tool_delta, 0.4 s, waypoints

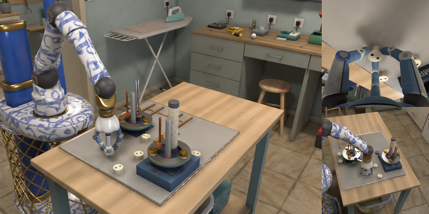R -188 668 980, -1 100 0, 94 1 -34, 31, tips 0 -24 146, 20 12 146, -21 12 146. Base. Camera 1538, 1 45 90, 100 -1 0

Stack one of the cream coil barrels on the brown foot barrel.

R546504434500499539485t500505498i493496498m507495497 B500500500
